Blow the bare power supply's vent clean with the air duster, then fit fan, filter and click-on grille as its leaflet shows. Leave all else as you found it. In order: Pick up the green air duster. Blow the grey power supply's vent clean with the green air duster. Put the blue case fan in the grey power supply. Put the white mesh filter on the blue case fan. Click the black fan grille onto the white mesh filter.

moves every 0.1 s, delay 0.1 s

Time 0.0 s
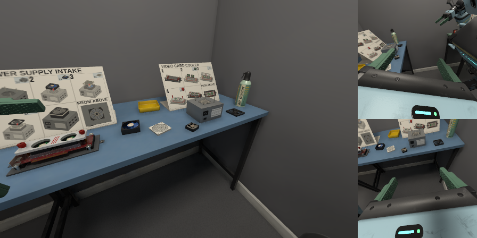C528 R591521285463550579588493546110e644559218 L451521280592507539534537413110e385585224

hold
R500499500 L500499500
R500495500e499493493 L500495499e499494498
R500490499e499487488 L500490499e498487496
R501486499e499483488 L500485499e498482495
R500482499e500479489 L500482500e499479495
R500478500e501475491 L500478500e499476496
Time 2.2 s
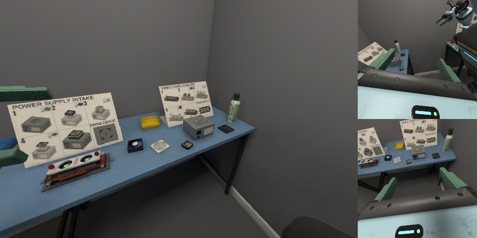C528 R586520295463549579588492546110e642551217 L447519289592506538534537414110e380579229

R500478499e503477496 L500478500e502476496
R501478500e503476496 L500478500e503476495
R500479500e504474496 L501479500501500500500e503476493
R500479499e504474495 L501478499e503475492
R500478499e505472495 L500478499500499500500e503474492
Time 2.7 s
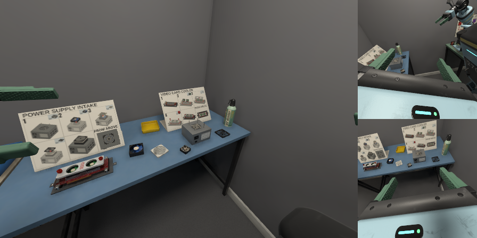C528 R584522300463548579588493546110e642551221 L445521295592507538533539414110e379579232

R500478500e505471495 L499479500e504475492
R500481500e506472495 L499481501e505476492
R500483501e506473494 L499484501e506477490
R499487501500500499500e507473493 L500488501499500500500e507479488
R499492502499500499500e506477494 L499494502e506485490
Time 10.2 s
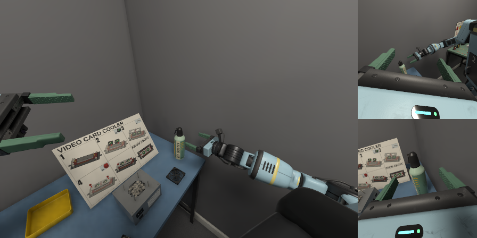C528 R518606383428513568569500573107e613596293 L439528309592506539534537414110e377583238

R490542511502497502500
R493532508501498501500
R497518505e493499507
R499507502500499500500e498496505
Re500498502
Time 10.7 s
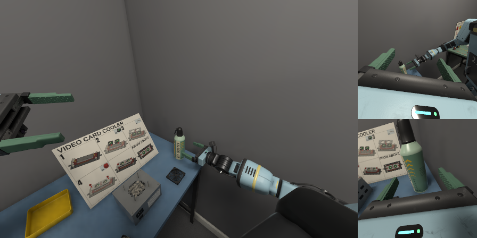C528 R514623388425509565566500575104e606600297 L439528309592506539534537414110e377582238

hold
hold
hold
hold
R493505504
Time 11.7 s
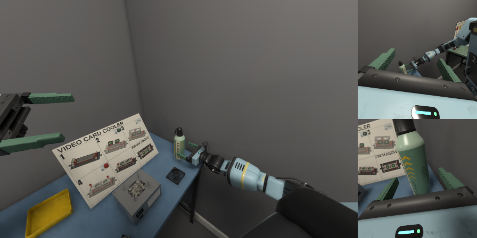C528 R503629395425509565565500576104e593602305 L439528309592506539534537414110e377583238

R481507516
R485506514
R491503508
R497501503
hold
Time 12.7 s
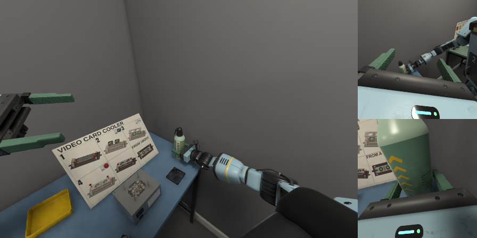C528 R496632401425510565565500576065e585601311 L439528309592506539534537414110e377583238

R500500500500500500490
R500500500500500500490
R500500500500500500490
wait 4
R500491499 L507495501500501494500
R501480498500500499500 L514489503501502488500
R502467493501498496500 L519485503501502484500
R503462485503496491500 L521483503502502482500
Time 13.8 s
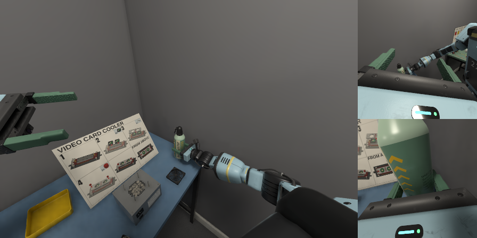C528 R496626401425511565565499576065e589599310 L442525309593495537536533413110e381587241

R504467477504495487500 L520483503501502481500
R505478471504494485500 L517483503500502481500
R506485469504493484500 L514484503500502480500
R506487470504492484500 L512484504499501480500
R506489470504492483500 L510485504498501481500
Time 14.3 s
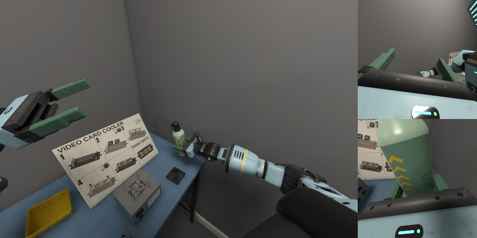C528 R498613387423527558554478581065e603588309 L451515311586462534543519412110e392597246

R506490471504493483500e518471503 L508487504498501481500
R505492471504493483500e514474503 L506489504497500480500
R504494473504492483500e510478502 L504490504496500481500
R502495474504492484500e506482502 L503491505495500481500
R500499476504493484500e502486504 L502493506495500481500
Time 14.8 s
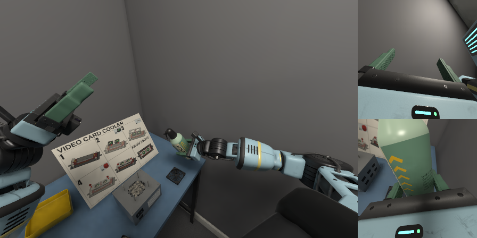C528 R501609372428547551531457585065e610576310 L455508313569437536545498411110e404605249

R496507480504493483500 L500497508494500482500
R492513485504493483500 L499498508493500482500
R486523489504494486500 L499501508492500482500
R483531491503495488500 L499505510490500483500
R485530492502497493500 L499509511489499484500
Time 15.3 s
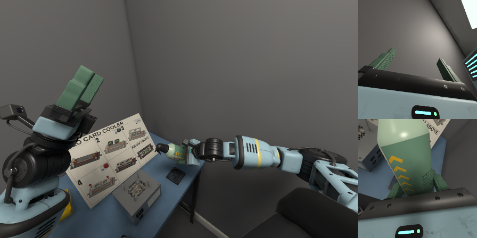C528 R497617363438563547507445583065e603578314 L455507318545423545539471413110e408608247

R489522494 L499512511489499484500
R496513497 L501517513487499486500
R499503499 L504522514485499488500
L505528516483498490500
L506532516482498492500
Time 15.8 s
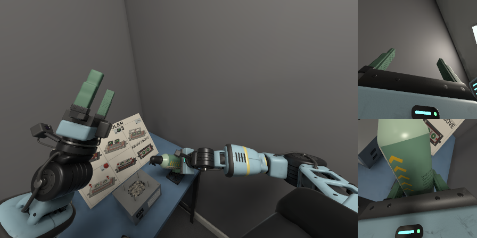C528 R493625361440565546503444583065e600582314 L456516325524427564529442424110e398603246

L506535515482498495500
L507538514481498497500
L509541512480498498500
L509542509481498500500e494493500
L508542507481498501500
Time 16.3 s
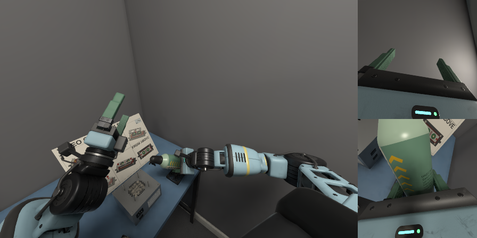C528 R493625361440565546503444583065e600581314 L460536332517452586525417450110e396600246

L508541505482499502492
R500500499 L509544502481499504500
L508545500481499505491
L507545497481499505500
L507545495481500506494
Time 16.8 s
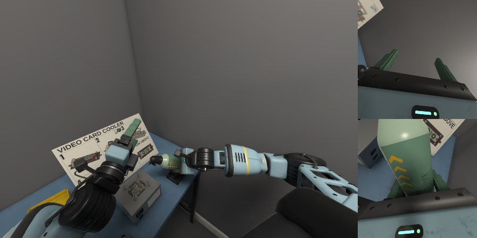C528 R493625361440565546503444583065e600582314 L465559334517485597532407481097e394599246

L507545492481501507500e495494501
L506544490482501508492e496494501
L506544488482501508500e498496502
L507544489482501508489e501498503
L507545497483501508500e505499506
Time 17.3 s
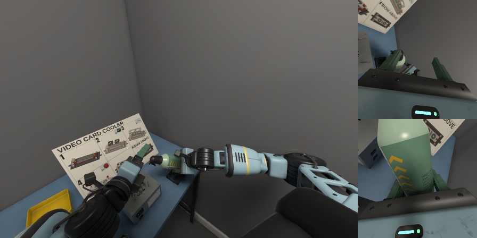C528 R493625361440565546503444583065e600582314 L469583329518521596544411511076e393597246

L508543507486501507500e509499509
L506531516491500504500
L504517520
L503506513
L501502504
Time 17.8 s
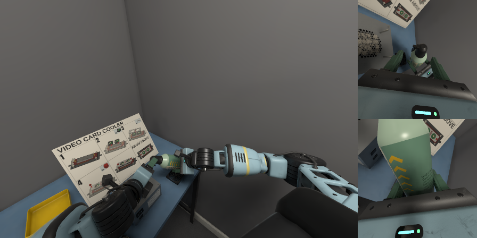C528 R493625361440565546503444583065e600582314 L472600336516539591552418526072e397597250

hold
hold
hold
hold
hold
R498504500498499501500 L502502506
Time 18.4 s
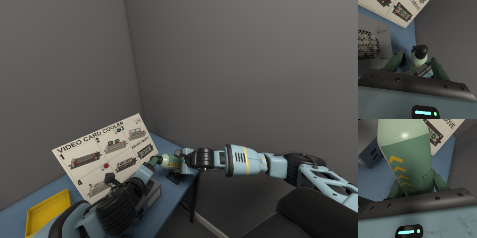C528 R493625361440565546503444583065e600582314 L473600336516538591552418525072e397597250

R497509501496498502500 L504505513500500500497
R498507502 L507508521
R499501501499499501500 L508511526
L507511525
L505509522500500500497
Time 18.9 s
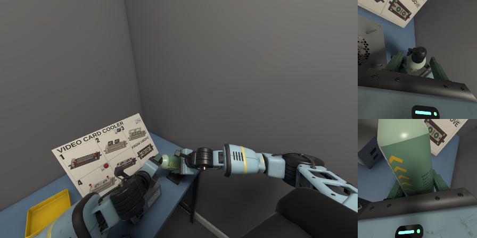C528 R492628361438565543502447585065e599582315 L476604347516539591551418526069e403597255

L503507519
L502506515
L501504508
hold
L500500500
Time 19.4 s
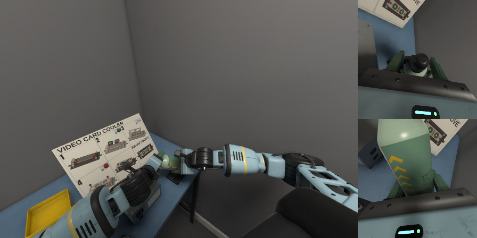C528 R492628361438565543502447585065e599582315 L477607354516539591551418526066e406597257

L500500500500500500473
hold
hold
hold
R501497500 L500502498
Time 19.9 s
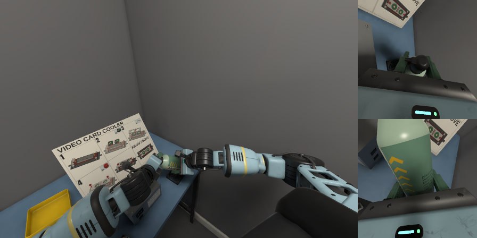C528 R492628361437566542503447585065e599582315 L477606354516538591551418525042e407597257

R502498498 L502502497
R504498496 L505502496499501501495
R506498496 L506502495
R506498495 L506502495
R505498495 L506502495
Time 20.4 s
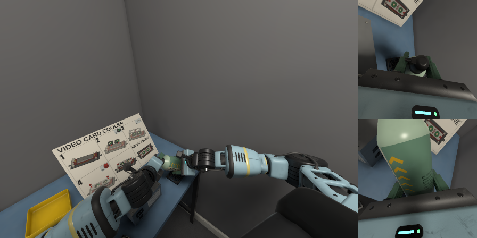C528 R494628360438566543503447585065e601582313 L479606352517538591550417525042e408598257

R505498495 L506502495
R506498496 L506502495
R506499496 L506503495
R505498495 L506503495
R505498495 L506502495
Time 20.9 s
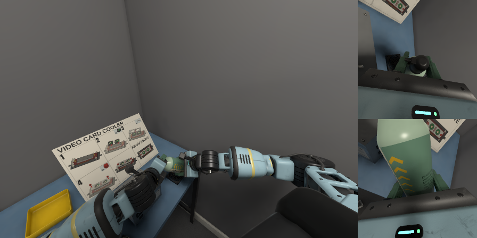C528 R497628358438565543503447585065e604581312 L482606350516538591550417525042e409599257

R505498495 L506502495
R505498495 L506503495
R505499495 L506503495
R504498495 L505502494
R502498494 L502502494
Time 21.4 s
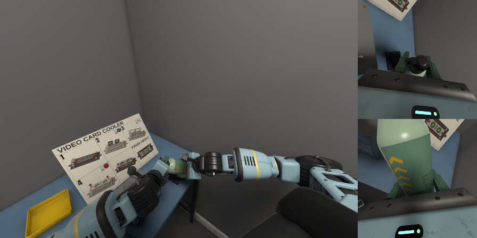C528 R500628355438565543503447585065e607580310 L485606348516538591551417525042e410600257

R499498494e500497501 L500502494
R496498495 L497503494
R494498496 L496502495
R494498498 L495503497
R494498501 L495502500
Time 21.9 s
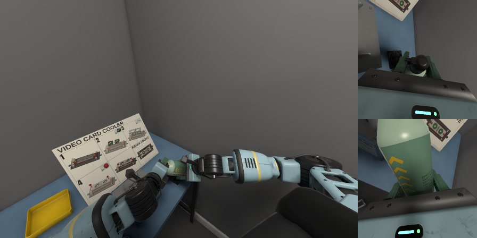C528 R498628353438565543502447585065e606581311 L483606345516538591550417525042e408601256

R494498503 L495502503
R494498504 L495502503
R494498504 L495502503
R495498504 L496502503
R495498504 L496503503
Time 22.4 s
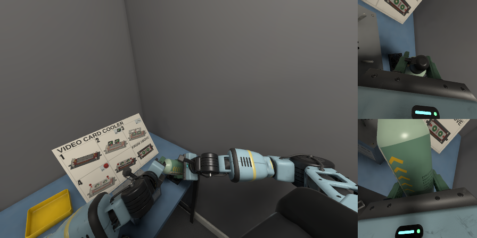C528 R495628355438565543502447585065e603582312 L480606347516538591550417525042e407600256

R495498504 L495502503
R494498503 L495502503
R494498504 L495502503
R494499504 L495503503
R495499504 L495503503
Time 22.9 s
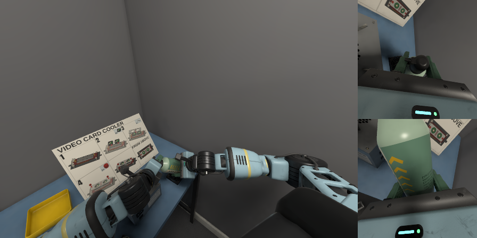C528 R492628357438565543502447585065e600583314 L477606350516538591551417525042e405599255

R495498503 L495502503
R495498503 L496502503
R497498502 L497502501
hold
hold
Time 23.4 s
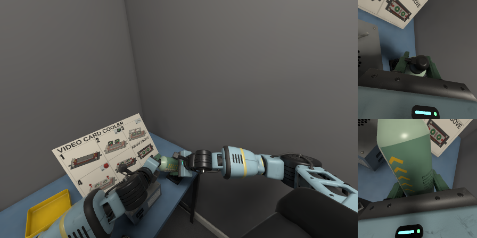C528 R490628359438565543502447585065e598583315 L475606351516538591550417525042e404598255

hold
R498498498 L499502497
R497499495 L497503495
R496499494 L496503493
R496498494 L497502493
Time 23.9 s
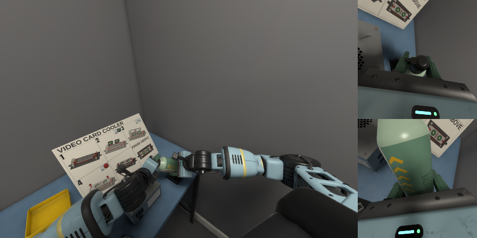C528 R489628357438565543502447585065e597584315 L474606350516538591551417525042e403598254

R499498494 L500502493
R502499494 L503503493
R504499494 L505503494
R505498495 L506502494
R505498495 L506502495
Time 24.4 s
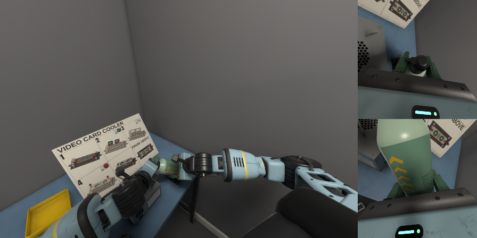C528 R490628354438565543502447585065e599584314 L475606347516538591551417525042e403599253

R506499496 L507503495
R506498496 L506503495
R506498495 L507502495
R505498495 L506502495
R505498495 L506503495
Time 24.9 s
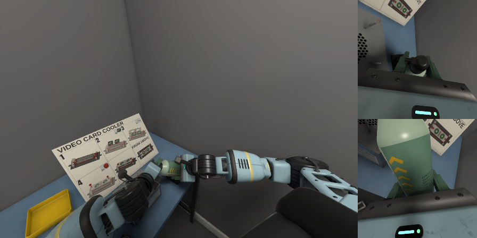C528 R493628352438566543503447585065e602584312 L478606345516538591551417525042e404600254

R505498496 L506503495
R505498496 L507503495
R505498495 L507502494
R504498494 L506502494
R502498494 L503503494
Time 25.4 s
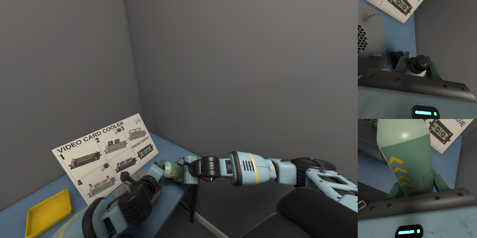C528 R495628350438565543502447585065e605583310 L481606342516538591551417525042e406601254

R499498494 L500503493
R496498494e498499502 L497503493
R495498495e496499503 L496503494
R494498498 L496503498
R494498501 L495503501
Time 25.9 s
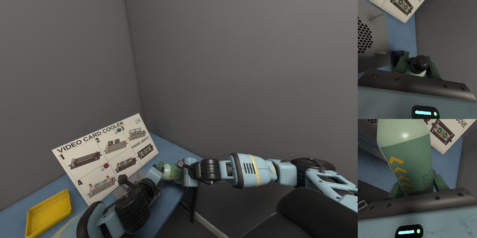C528 R494628348438566543502447585065e604583311 L479606340516537591550417525042e404602252

R494498503 L495502502
R494498504 L495502503
R494498504 L495502503
R494498504 L495503503
R494498504 L495503503
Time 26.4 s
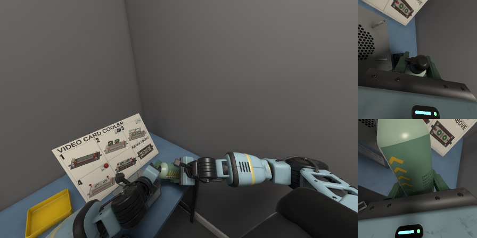C528 R491628350438565543502447585065e601584313 L476606342516538591550417525042e402601251

R494498504 L496503503
R495498503 L496502503
R495498503 L496503503
R494498503 L495503503
R494499504 L495503503
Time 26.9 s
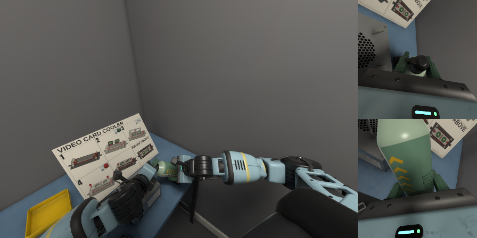C528 R488628352438565543502447585065e597585314 L473606344516538591550417525042e400600251

R494498504 L495502503
R495498503 L496502503
R497498502
hold
L501502499
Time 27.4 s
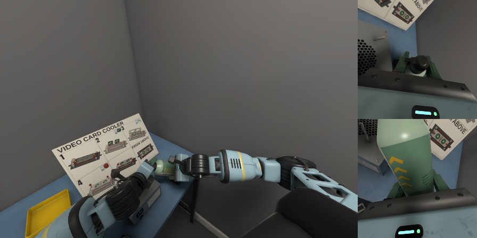C528 R486628353438565543502447585065e596586315 L471606346516538591551417525042e400599251

L501502499499501501524
hold
hold
hold
L500499498
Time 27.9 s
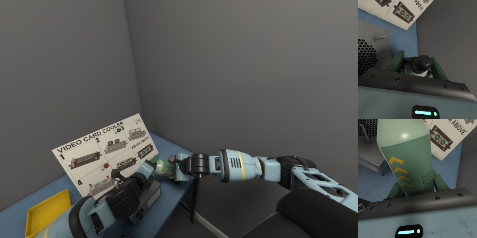C528 R486628353437565543502447585065e595585315 L471607346517538591551418525066e399599251

L499496491
L497493481500500500504
L495489473
L494486469
L495487471
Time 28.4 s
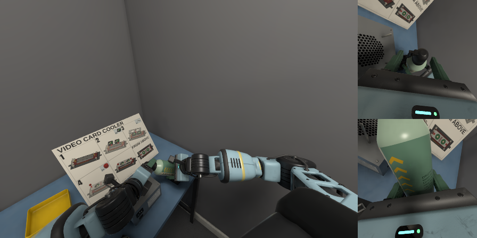C528 R486628353437565543502447585065e596585315 L469602335517538591552418525070e394599247

L497491476
L498495487
L499498496500500500503
hold
hold
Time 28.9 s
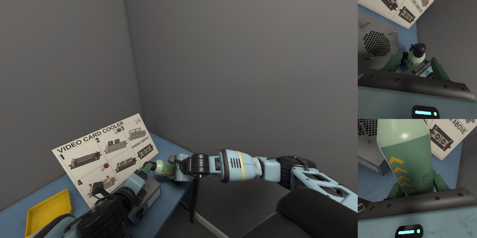C528 R486628353438566543502447585065e595586315 L468600328517538591551418525073e392598244

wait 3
R501494507499502504500 L498496491
R503488516498504509500 L493491481499500502500
R505482524496505513500 L479487475497502506500e476480489
R505480528495506515500 L466486476494505511500
R506480533495505517500 L458489484493506514500
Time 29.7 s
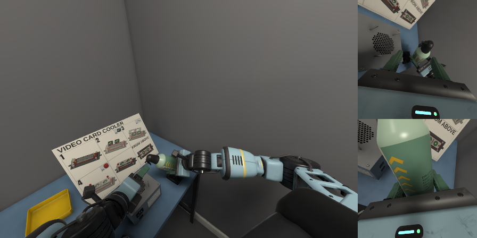C528 R487623361431558544514452586065e598584314 L462596321516542589557422526073e382591240

R507484533495503516500 L456493493492506515500
R507487529496501514500e504487504 L462495497492505514500
R507491523496500511500e502480508 L468494498494505511500
R507494520496499510500 L472496498495504510500
R504495516497498508500e497477510 L478497499496503508500
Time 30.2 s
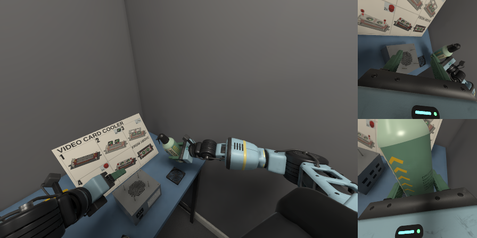C528 R490616376420543542528465589065e600576316 L442592317513556582577442527073e370575231

R504497513498499506500e496482508 L486498500497502505500
R503498512498501504500e497495503 L491499500498501503500
R503499512499502504500e498513497 L492499499498501503500
R503499509499501505500e499524492 L492499499498501503500
R503500508498500505500e499524492 L491498499499501503500
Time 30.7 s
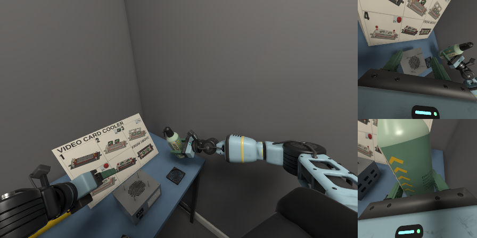C528 R492615383416535541532471590065e599577317 L436592317510560579583451527073e368571228

R503499509498500505500e497520494 L492498499499501503500
R503501514498503507500 L494500499499501502500
R503500520497507511500
R503503522496511513500
R503504521496513512500
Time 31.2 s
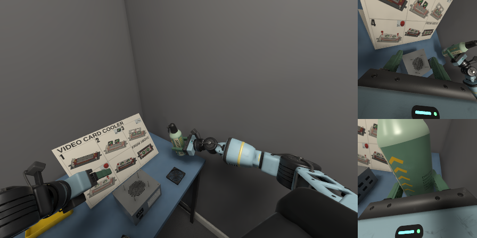C528 R494616391414525545541481589065e595590313 L433591317509562578585454526073e367570227

R502505519496514511500
R501507517496514511500
R501516514497512509500
R501525510498509506500
R501527505498505504500
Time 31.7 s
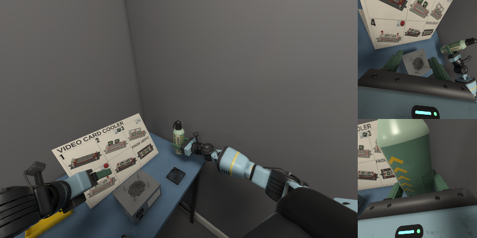C528 R495622401423513563563497578065e585604307 L433591317509562578585454526073e367570227

R500523501499502502500
R500516500
R500511499
R500506499
R500503500500500499539
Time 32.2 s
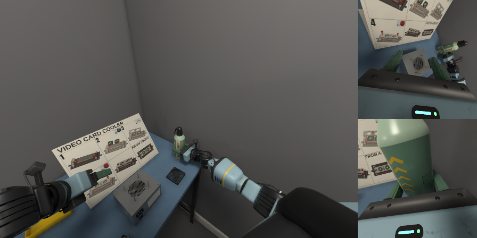C528 R496632401425512565565499576065e578612302 L433591317509562578585454526073e367569227

R500502500500500499500 L500500500
hold
hold
hold
hold
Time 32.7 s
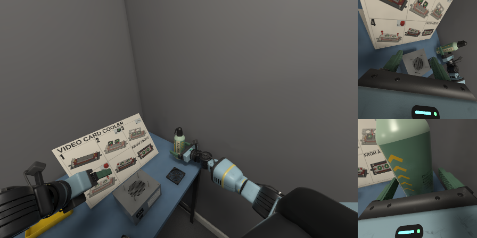C528 R496632401425512565565499576104e579612302 L433591317509562578585454526073e367570227

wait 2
R507497494
R516494486
R525491479
R529490475
R530488472
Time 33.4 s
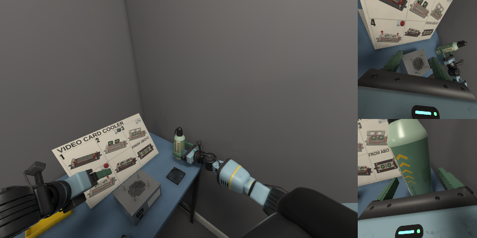C528 R503629395425512565566499576104e593609298 L433591317509562578585454526073e367570227

R528488469500498499500
R522487464499495496500
R514487459499493494500
R502487462498491493500
R491488469498490492500
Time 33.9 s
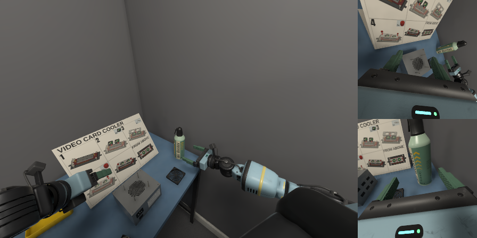C528 R514623376422518559560496580104e615592295 L433591317509562578585454526073e367570227

R487488475498491492500e509453522
R486489481498493493500e502461520
R485489486499494494500e497468520
R484490489499494494500e493471520
R484489490498494494500e492473518
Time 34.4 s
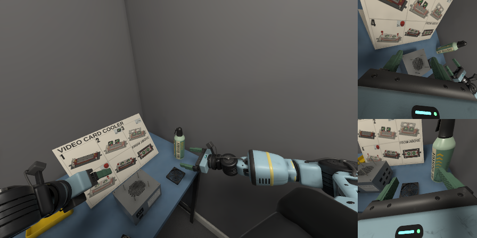C528 R507617364417530547547492588104e616572306 L433591317509562578585454527073e367570227

R483487491499494495500e490472517
R480489490498494494500e486472519
R478486491498494494500
R474486491498492493500
R470483492498492492500e471461523
